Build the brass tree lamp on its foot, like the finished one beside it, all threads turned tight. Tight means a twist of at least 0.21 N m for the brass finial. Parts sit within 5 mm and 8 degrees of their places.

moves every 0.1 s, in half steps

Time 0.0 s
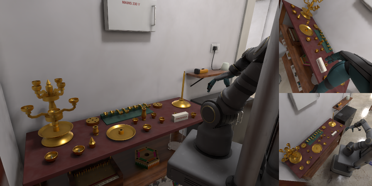C518 R605562452500600500418500558081t513490603i520589604m505590605e597506368

R499500503
hold
Ri501500500
Rm501500500
Ri502500500m502500500
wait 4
R494500502i500499500
R474504505t500506501i500491501m500494500
R450508513499498498500t500511501i500486501m500488500
R414504532501492496500t500512501i500486501m500488500
R388500549502486493500t500512500i500488500m500488500
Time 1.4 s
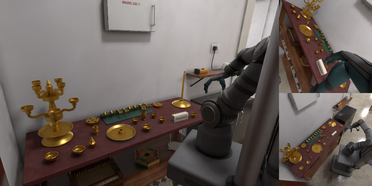C518 R598563454501600500417501556067t513499605i520576606m505580605e597506368

R368506552502482495500t500511500i500496500m500489500
R360516549502482499500t500505500i500496500m500495500
R356530537499482503500t500505500i500498500m500495500
R354538532498484505500t500509499i500495499m500497499
R354544525496486506500t500501500i500499500m500498500
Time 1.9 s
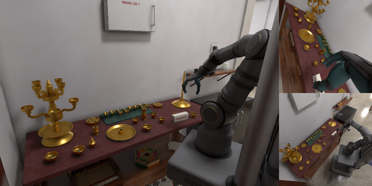C518 R570567463502600500411502545047t513510604i520569605m505570605e595502378

R356548518494488506500t500509499i500495499m500495499
R358552513492488507500t500498500i500501500m500500501
R359556509491490510500t500498500
R360560506491492510500
R362562504489492510500
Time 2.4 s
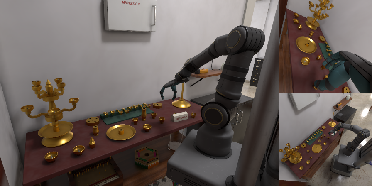C518 R540578466498600494407500538044t513511604i520568605m505568606e586499393

R362564499488494508500
R363566495486494509500
R364566492486496509500
R364568488484496510500
R365570483482496508500
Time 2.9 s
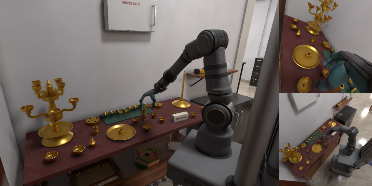C518 R511591464493598483406499534046t513510604i520568605m505569606e565501407

R368572480482498508500
R371574475479500507500
R373576470479500507500
R383580469479502505500
R401582471480502505500
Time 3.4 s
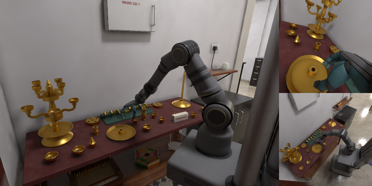C518 R484607458489594469406500533046t513510604i520568605m505569606e545512417

R434574481487502505500
R465558491
R489536498
hold
hold
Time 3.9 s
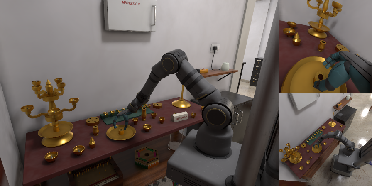C518 R475618455487592463406500534046t513510604i520568605m505569606e538520422

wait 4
R501498502
hold
hold
R501514502
R503528501t500503500i500497500m500497499
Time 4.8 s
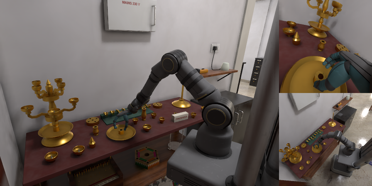C518 R475620455487592463406500534046t513510604i520568605m505569606e538520422

R503536501t500504500i500498500
R503534501t501514498i500493499m500493498
Rt500501500i500500501m500499500
Rt501511498i500494499m500495499
R500506500t500513498i500494500m500494500
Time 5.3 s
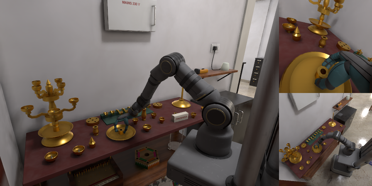C518 R476624455486592463406500534034t513516604i520563605m506564604e536523424

Rt501517497i499492499m500493499
Rt502525492i499490498m499489497
Rt502526491i499491497m499491497
Rt502528489i499486496m499487496
R500502500t502527490m500486497
R500494500i499485496
